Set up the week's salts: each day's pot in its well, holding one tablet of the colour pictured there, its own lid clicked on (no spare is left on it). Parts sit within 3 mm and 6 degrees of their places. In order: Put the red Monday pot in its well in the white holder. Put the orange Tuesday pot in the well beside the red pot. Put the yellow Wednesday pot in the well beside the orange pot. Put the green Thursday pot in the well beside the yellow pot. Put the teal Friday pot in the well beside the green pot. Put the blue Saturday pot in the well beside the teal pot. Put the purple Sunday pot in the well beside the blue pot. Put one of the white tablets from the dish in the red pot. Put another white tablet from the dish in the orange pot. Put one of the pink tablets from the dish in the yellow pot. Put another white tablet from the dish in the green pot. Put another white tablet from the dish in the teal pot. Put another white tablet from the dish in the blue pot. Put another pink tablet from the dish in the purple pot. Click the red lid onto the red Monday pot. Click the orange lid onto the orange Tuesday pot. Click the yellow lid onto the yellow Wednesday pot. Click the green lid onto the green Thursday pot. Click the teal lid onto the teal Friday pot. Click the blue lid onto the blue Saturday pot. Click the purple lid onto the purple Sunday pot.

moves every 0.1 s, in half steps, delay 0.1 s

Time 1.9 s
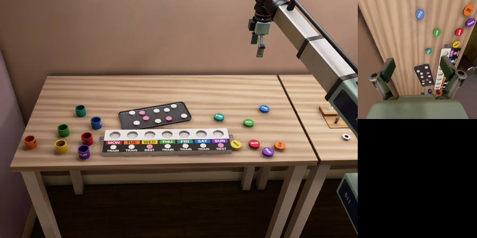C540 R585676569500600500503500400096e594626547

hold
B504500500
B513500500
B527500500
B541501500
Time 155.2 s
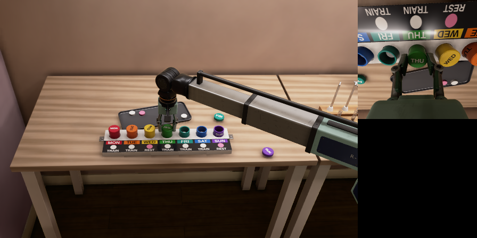C540 R496736518499600500400499495043e517678503

R500482500
hold
hold
hold
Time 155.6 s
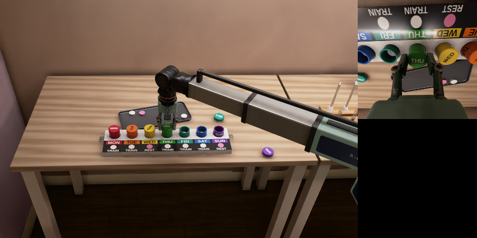C540 R496734518500600500400500495043e517676503

hold
R500508500
R498516499
R498520499
R498516499500500500513
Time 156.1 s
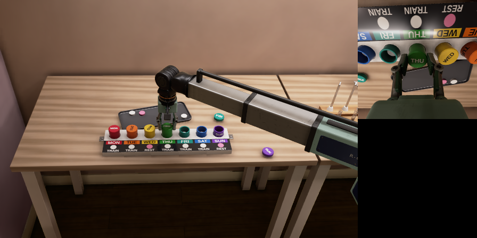C540 R496735518500600500400500495043e517677503

hold
R500506500
hold
hold
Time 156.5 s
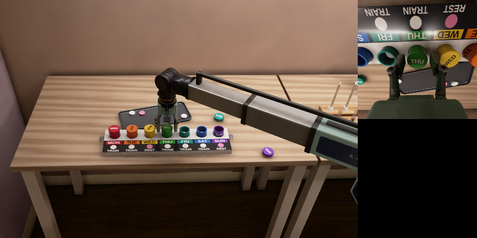C540 R496737518500600500400500495056e517679503

hold
R500482500
R506462502
R527450515
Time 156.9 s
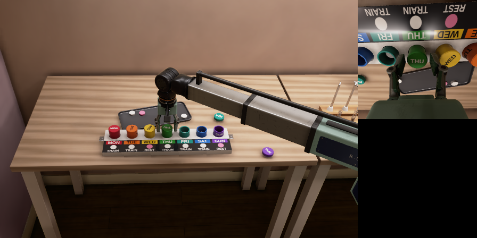C540 R496736518500600500400500495056e517678503

R557452532500500500507
R587470549
R608486561
R619500566
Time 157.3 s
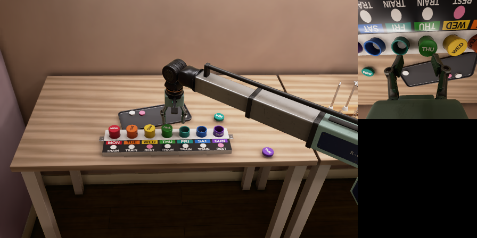C540 R505729522500600500400500495063e523672506

R624506570
R626510571
R626510571
R626510571
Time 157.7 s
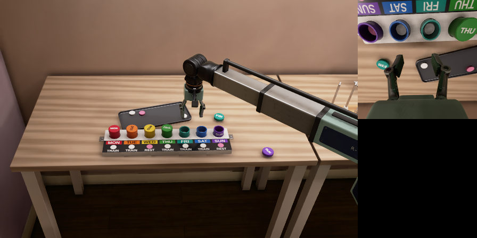C540 R524730533500600500400500495063e540672515

R626510571
R623516569
R614524564
R588536548
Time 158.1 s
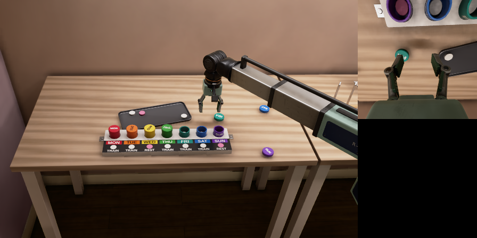C540 R543732544500600500400500495063e557674524

R558542533
R531536516
hold
hold
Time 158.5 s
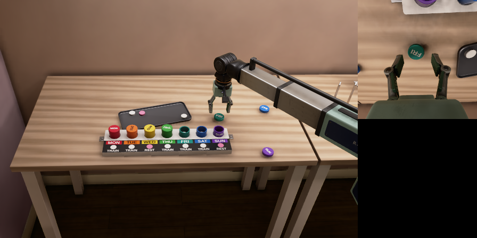C540 R552737549500600500400500495063e567679529

hold
hold
hold
R500526500
R502548501
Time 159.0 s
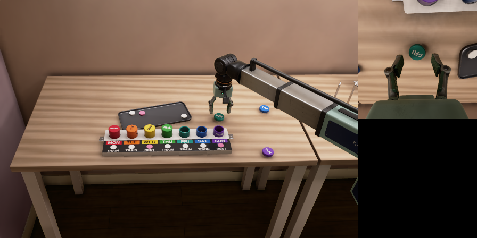C540 R553738549500600500400500495063e568680529

R500554503
R502542501
R500522500
hold
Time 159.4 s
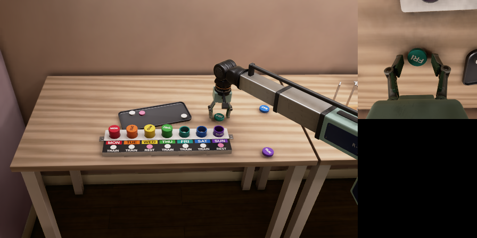C540 R553745549500600500400500495063e568686530

R500504500
R500502500500500500471
hold
R500500500
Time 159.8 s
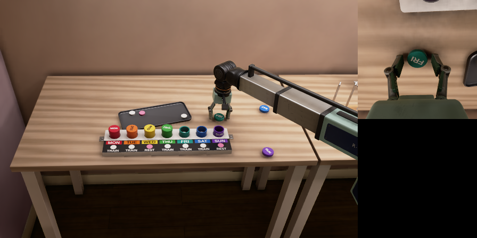C540 R553746549500600500400500495063e568687530

hold
hold
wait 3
R494482495
R483464486
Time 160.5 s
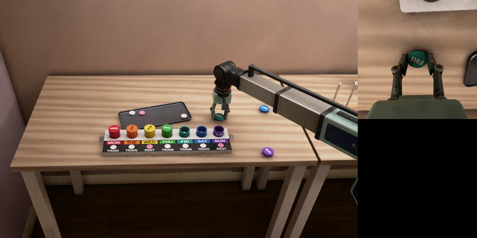C540 R553746549500600500400500495043e568687530

R459444468
R434436448
R412438431
R397446417
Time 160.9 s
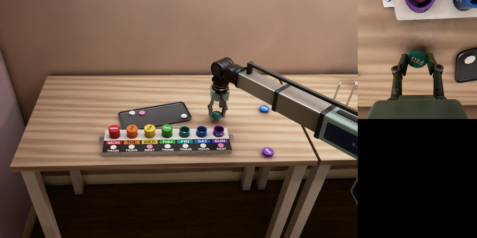C540 R548739546500600500400500495043e564681526

R390454410
R387460408
R388464409
R393470413
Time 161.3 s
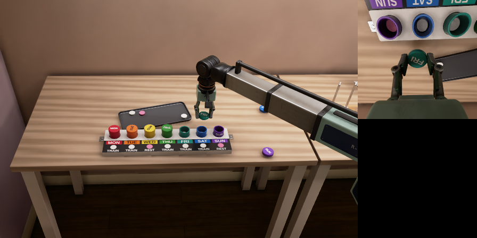C540 R532731533500600500400500495043e549674515

R408482426
R428496443
R454502464
hold
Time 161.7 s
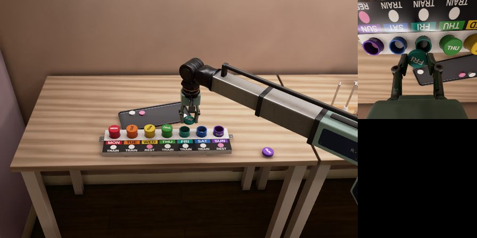C540 R517728521500600500400500495043e536671505

R491502492
hold
hold
hold
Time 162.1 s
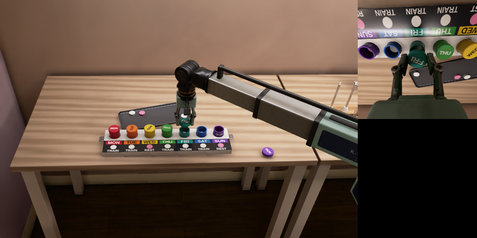C540 R514728518500600500400500495043e534671503

R502520501
R502538501
R500546500
R500542500
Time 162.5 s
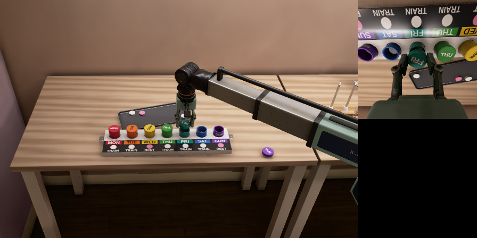C540 R514732518500600500400500495043e534673503

R500540500
R500538500
R500532500
hold
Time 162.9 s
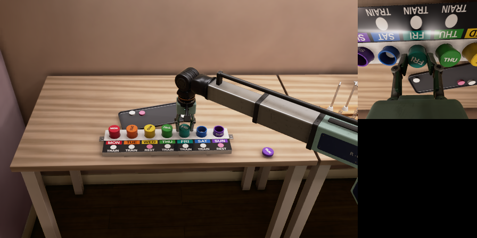C540 R514736518499600500400499495043e534678503

R500516500
R500500500
R500490500
R500484500
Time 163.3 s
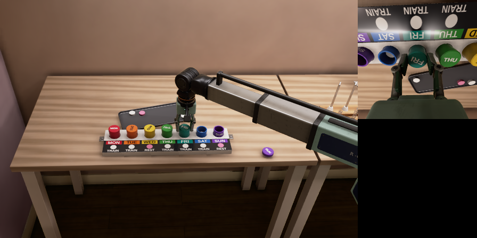C540 R514736518500600500400500495043e534678503

R500482500
hold
hold
hold
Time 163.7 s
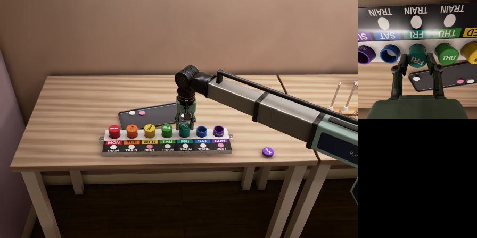C540 R514734518500600500400500495043e534676503

hold
R500508500
R501516498
R501518498
R501516498500500500513
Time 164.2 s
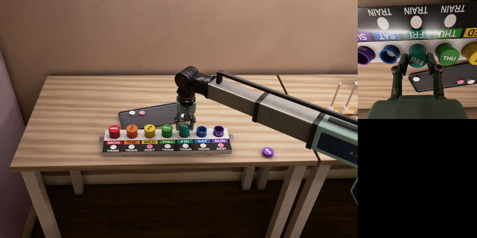C540 R514735518500600500400500495043e534677503

hold
hold
hold
hold
hold
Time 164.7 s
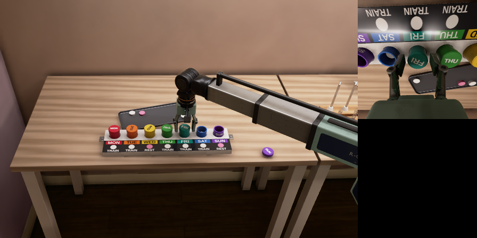C540 R514737518500600500400500495056e534679503

R500480500
R505462504
R528450516
R560454532500500500507
R592472549
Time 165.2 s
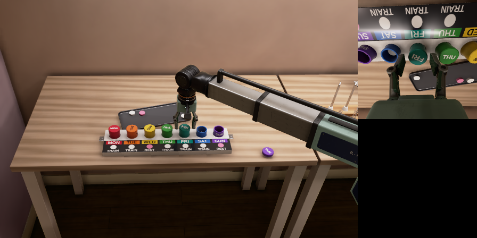C540 R515732519500600500400500495056e535675503

R613488558
R626500564
R629508567
R632510566
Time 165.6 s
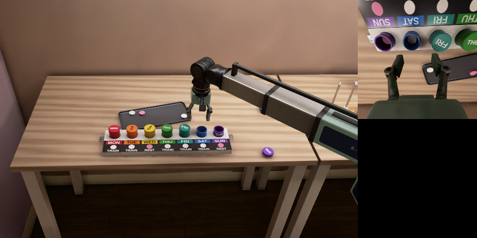C540 R530729527500600500400500495063e549672510

R631510568
R633510569
R633510569
R633510569
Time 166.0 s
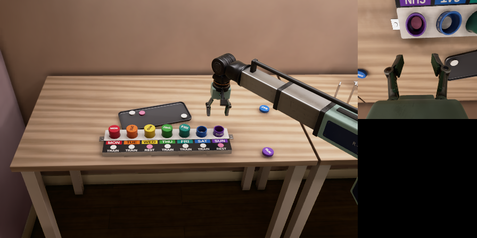C540 R550731537500600500400500495063e567673518

R631512568
R631512568
R632512566
R632510566
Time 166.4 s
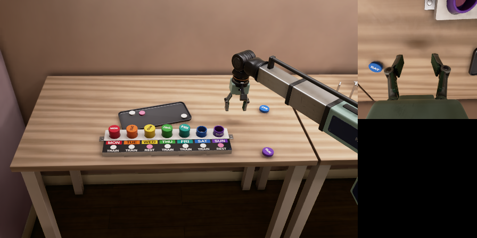C540 R571732548499600500400499495063e585675527

R632510566
R629512567
R622516563
R601522553
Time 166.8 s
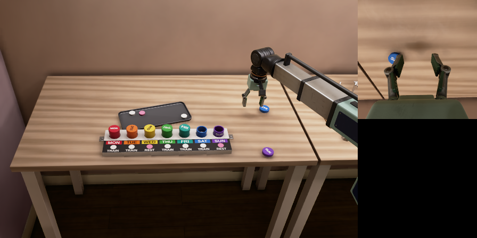C540 R591734558499600500400499495063e602676536

R576526540
R546520523
hold
hold
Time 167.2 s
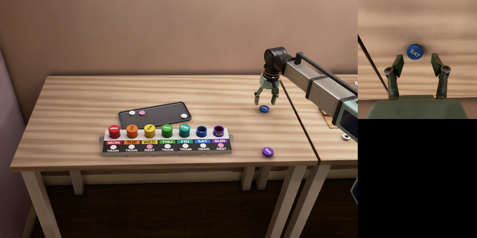C540 R605737565500600500400500495063e614679542

R502502501
hold
hold
hold
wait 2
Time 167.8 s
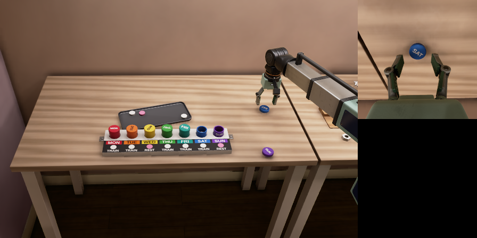C540 R606738566500600500400500495063e615680542

hold
R498526499
R497548497
R497554497
R498542499
hold
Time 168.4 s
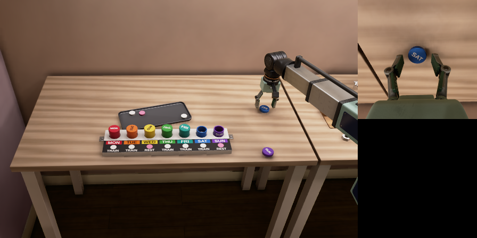C540 R605743566500600500400500495063e614684542

hold
hold
R500500500500500500471
hold
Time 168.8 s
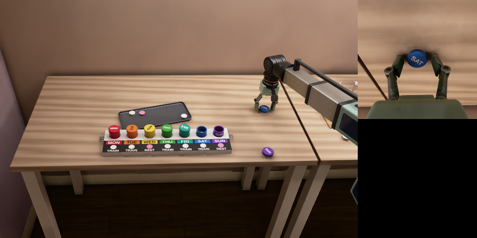C540 R605746565500600500400500495063e614687542

hold
hold
hold
hold
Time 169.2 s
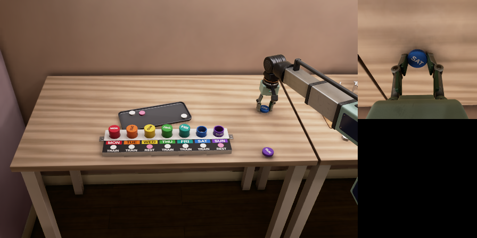C540 R605746566500600500400500495043e614687542

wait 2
R491482495
R479464488
R450450469
R423446451
R398452435
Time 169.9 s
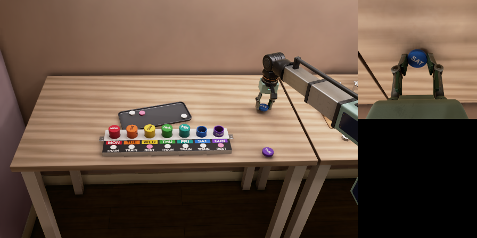C540 R603742564500600500400500495043e612683541

R383460425
R375470422
R372476419
R372476419
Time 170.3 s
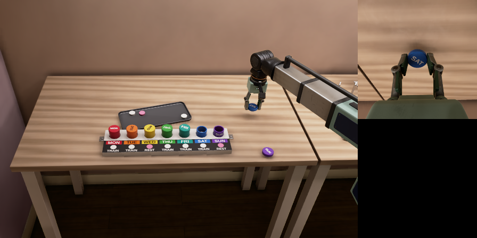C540 R586735554500600500400500495043e598677531

R371476418
R371476418
R371478418
R369478419
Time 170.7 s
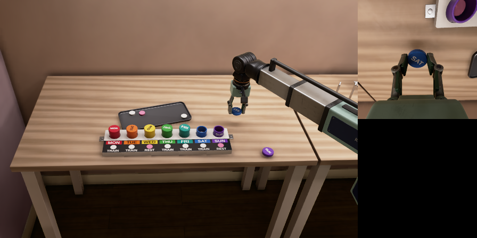C540 R566732541500600500400500495043e581674521

R369478419
R372480419
R378484421
R398496435
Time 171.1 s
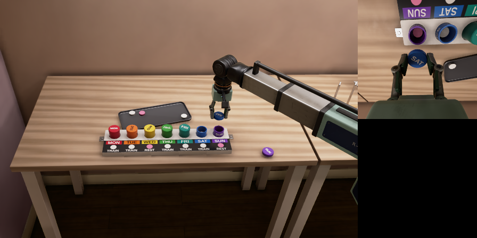C540 R546728529500600500400500495043e563671510

R422506450
R452510470
hold
hold
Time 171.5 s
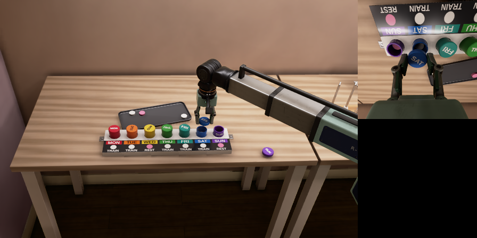C540 R532728520500600500400500495043e551671503

R497500497
hold
hold
R500520500
R500538500
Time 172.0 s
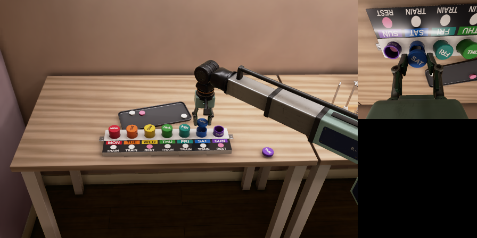C540 R531728519500600500400500495043e550671502

R500546500
R500544500
R500540500
R500536500
